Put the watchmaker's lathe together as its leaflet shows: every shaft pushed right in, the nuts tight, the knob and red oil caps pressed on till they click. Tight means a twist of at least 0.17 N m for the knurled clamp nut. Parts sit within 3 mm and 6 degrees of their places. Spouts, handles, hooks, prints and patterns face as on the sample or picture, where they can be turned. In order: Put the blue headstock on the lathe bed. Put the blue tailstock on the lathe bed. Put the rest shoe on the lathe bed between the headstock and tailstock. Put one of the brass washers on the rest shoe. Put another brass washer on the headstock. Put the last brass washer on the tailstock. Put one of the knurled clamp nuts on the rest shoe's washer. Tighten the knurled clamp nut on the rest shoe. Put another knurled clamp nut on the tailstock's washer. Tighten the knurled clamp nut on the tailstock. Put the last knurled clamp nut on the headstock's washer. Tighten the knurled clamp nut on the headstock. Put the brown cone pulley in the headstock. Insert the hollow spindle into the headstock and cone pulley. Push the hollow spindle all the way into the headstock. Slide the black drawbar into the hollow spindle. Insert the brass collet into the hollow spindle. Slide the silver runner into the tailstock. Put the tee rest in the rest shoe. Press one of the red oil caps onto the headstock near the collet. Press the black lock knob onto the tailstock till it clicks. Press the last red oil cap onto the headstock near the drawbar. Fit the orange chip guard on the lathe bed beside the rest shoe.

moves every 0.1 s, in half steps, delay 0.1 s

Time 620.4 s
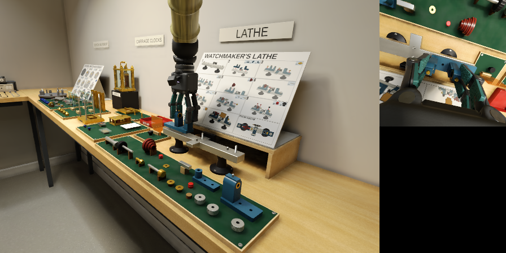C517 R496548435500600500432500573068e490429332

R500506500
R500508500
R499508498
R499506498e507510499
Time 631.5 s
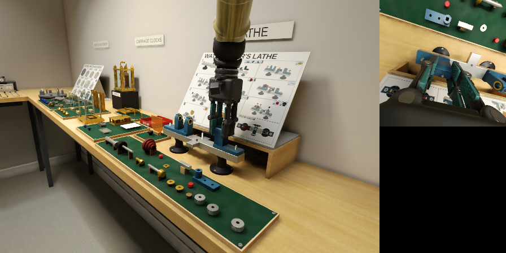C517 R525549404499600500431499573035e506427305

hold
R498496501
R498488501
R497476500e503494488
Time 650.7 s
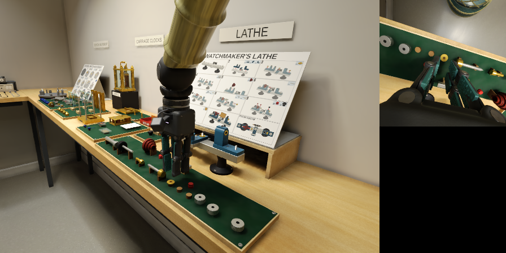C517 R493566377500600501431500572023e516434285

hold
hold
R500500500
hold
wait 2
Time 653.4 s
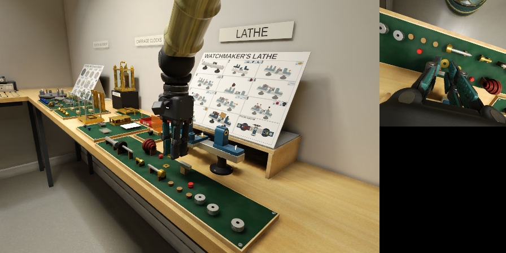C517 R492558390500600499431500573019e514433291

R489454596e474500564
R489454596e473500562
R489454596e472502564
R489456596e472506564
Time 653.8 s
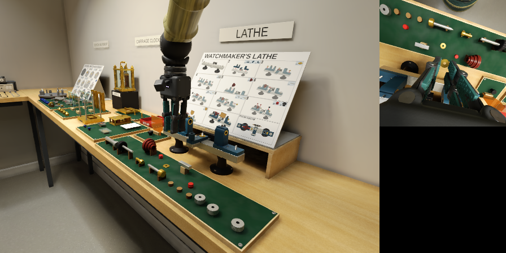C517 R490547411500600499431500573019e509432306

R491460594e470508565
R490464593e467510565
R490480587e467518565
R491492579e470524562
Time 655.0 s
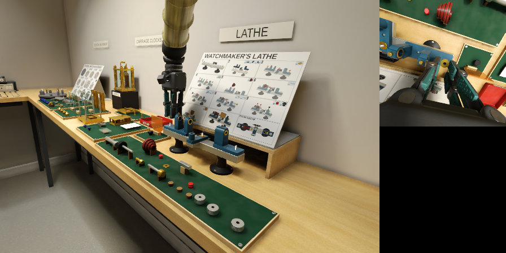C517 R486549450499600499431500573019e494446339

R500514503
R498506501
R498502501
hold
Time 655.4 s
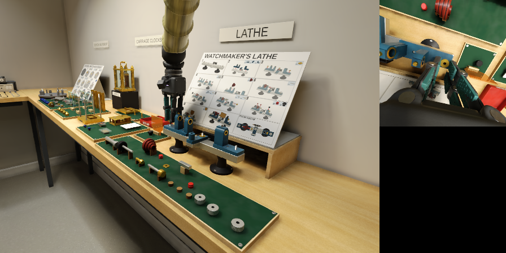C517 R486552451500600500431500573019e494449340

hold
hold
hold
R500500500
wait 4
R500502500
R502506499
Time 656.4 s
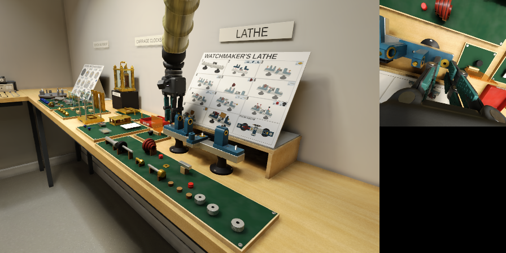C517 R486553451500600500431500573019e494449341

R500510497
R499512498
R500510500
R500510500
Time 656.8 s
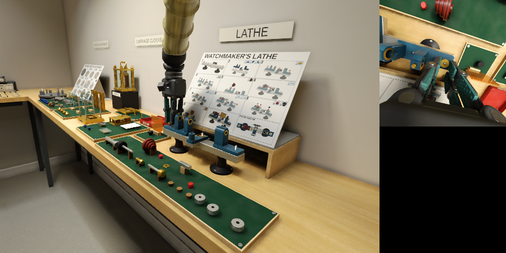C517 R486554451500600500431500573019e494450341

R500510500
R500510500
R500506500
hold
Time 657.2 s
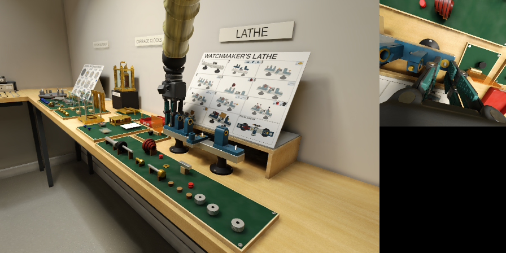C517 R486556451499600500431500573019e494451341

hold
R500500500
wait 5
R500500500500500500510
R500500500500500500507
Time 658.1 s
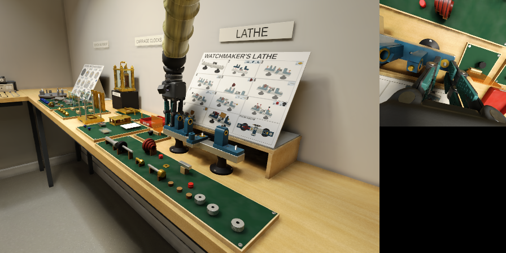C517 R486556451500600500432500573019e494450341

hold
hold
R497494500
R499482498
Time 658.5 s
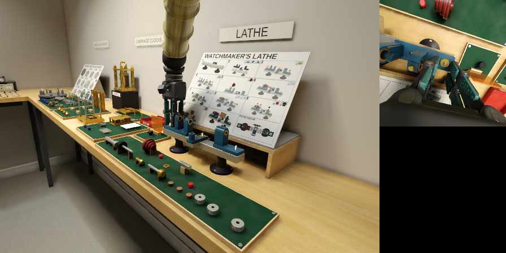C517 R486556451499600500432500573026e494450341

R499462496
R500438490502500499500
R500430487503500498500e502456473
R499438486502500496500e503462472
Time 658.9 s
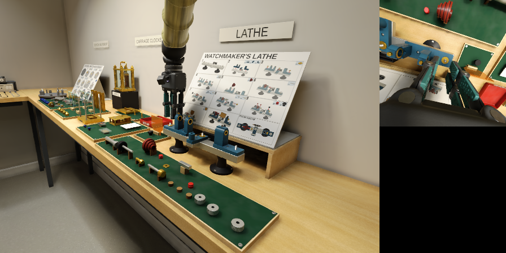C517 R486546449500600501432500573026e494445339

R499460480503500495500
R502480470507500492500
R501494453510500490500
R502500435513500487500
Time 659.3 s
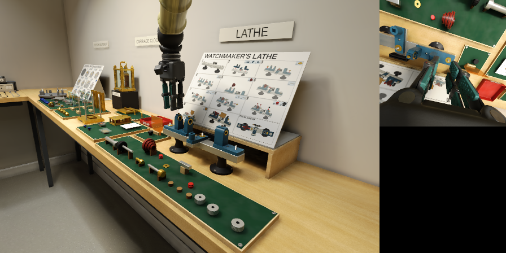C517 R486539444506600505431500573026e495436332

R501512425516500485500e508446437
R500526426516498485500e504454448
R501544428513500484500e493456462
R503558426515500483500e483458478
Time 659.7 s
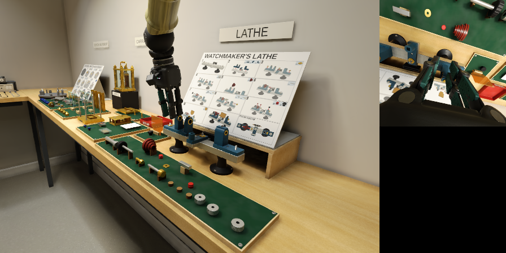C517 R487543428517597517431500573026e496424319

R502568422516500482500e475462492
R502568419516500482500e473468501
R501560428513500484500e484486505
R501548443511500488500
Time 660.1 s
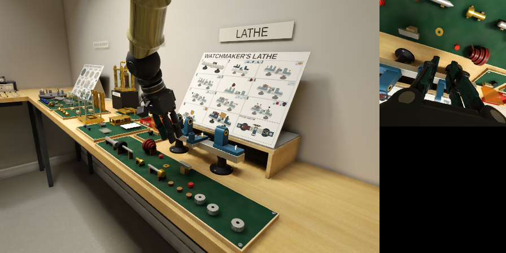C517 R487558410530591528431500573026e491416317

R500536459508500491500
R502526470505502493500
R500514484
R498506494500500497500
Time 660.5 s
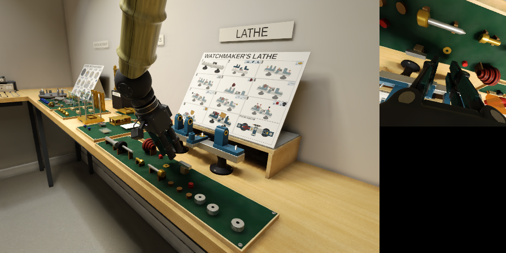C517 R487565402535587533432500573026e494419316

R499502498
hold
hold
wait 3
R500506500502496499500
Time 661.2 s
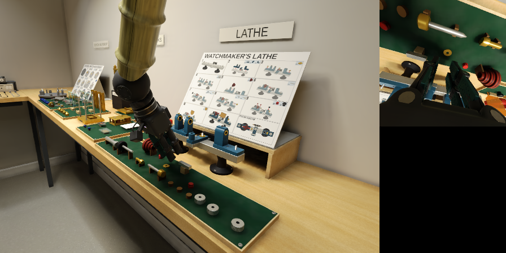C517 R487566402536587534432500573026e494419316

R497514500503492500500
R497522500501490502500
R498524501500490500500
R498520501500492500500
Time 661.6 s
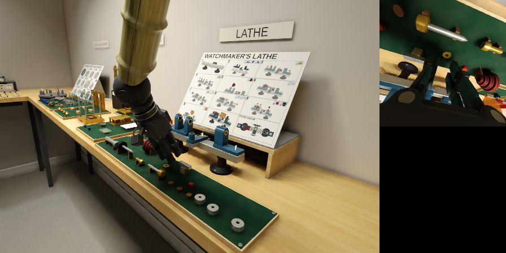C517 R487569402534587536428500569026e496422316

R498514501
R499510498
hold
hold
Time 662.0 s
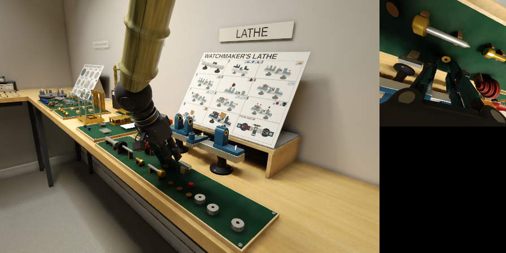C517 R487571402533586538426500567026e498425316

R500508500500500500490
hold
hold
hold
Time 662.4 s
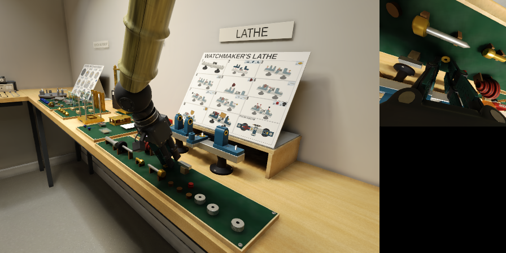C517 R487571402534586538426500567019e498425316

hold
R498508501500500500496
hold
hold
R500504500500500500510
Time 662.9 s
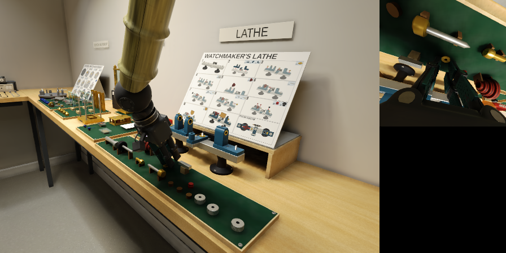C517 R487571402534586538426500567019e498425316

R498502501500496500507
R498500501500486500500
R497500502500474500500
R497500502500466500500
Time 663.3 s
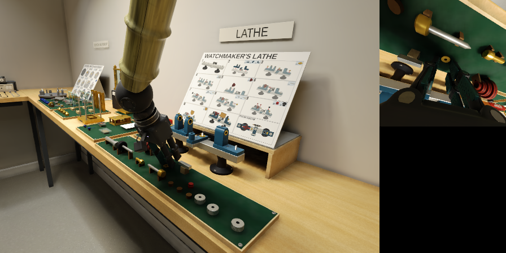C517 R486571402531586540421500561026e498424315

R497500500500464500500
R497500500500466500500e503492485
R496502501500468500500
R498506501500480500500
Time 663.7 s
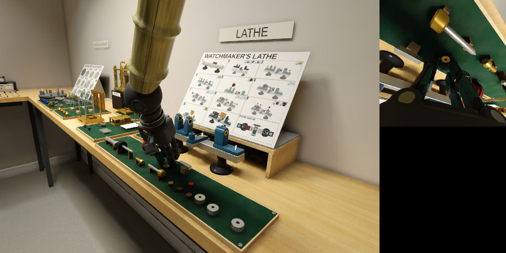C517 R486571402519586547408500538026e500423311

R500508500
hold
R500510500498500501490
hold
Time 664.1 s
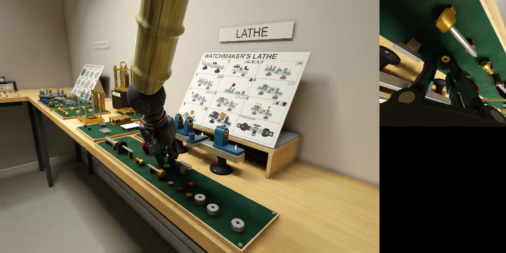C517 R486571402516586548405500533026e501423310

hold
R497508500500502500500
hold
hold
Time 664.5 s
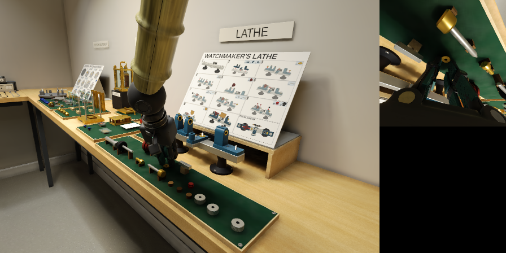C517 R486571402517586548406500533018e500423310

hold
R498498501
R503484500
R516460500500502500500
R529440498500504500500
